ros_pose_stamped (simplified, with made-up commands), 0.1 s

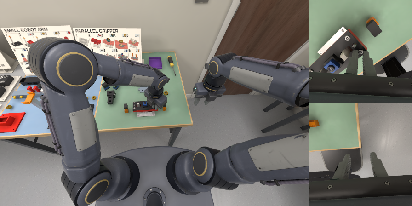R 337 -249 172, 0 0 -100, 0 -100 0, 40. L 383 -35 77, 0 0 -100, -73 -69 0, 9. Base. Head -4 58. Camera 41 -6 670, 53 -4 -85, -7 -100 0
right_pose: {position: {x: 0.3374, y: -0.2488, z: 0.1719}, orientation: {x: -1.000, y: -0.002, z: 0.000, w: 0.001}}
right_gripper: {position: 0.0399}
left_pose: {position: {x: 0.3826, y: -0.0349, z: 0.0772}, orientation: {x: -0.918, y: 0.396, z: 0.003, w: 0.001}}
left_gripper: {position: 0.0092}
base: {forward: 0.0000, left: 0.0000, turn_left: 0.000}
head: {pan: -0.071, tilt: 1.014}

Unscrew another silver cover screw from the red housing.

right_pose: {position: {x: 0.3374, y: -0.2491, z: 0.1718}, orientation: {x: -1.000, y: -0.002, z: 0.000, w: 0.001}}
left_pose: {position: {x: 0.3817, y: -0.0375, z: 0.0776}, orientation: {x: -0.988, y: 0.155, z: -0.001, w: 0.002}}
left_gripper: {position: 0.0063}
